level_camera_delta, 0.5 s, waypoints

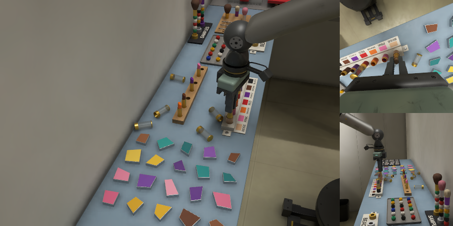R 155 613 753, -1 100 0, -55 -1 -83, 11. Base. Camera 689, -2 64 77, 100 3 0

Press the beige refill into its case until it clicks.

R500495499500500499510 B500500500
